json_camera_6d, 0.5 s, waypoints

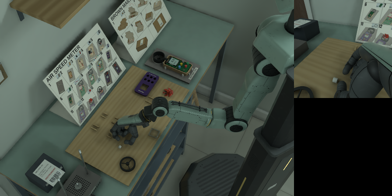R -115 204 1682, -24 89 39, -89 -36 28, 9, tips 22 36 129, 23 77 131, 8 53 89, -13 48 80. Base. Camera 2288, -1 -59 -81
{"arm": {"position": [-0.115, 0.204, 1.682], "rotation": [-0.393, 0.276, -0.877, -0.889, -0.359, 0.285], "gripper": 0.009, "thumb": [0.022, 0.036, 0.129], "index": [0.023, 0.077, 0.131], "middle": [0.008, 0.053, 0.089], "ring": [-0.013, 0.048, 0.080]}, "base": [0.000, 0.000, 0.000]}

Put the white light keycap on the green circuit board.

{"arm": {"position": [-0.127, 0.227, 1.685], "rotation": [-0.348, 0.274, -0.897, -0.911, -0.326, 0.254], "gripper": 0.010, "thumb": [0.022, 0.037, 0.129], "index": [0.023, 0.077, 0.131], "middle": [0.008, 0.053, 0.089], "ring": [-0.013, 0.048, 0.079]}, "base": [0.000, 0.000, 0.000]}
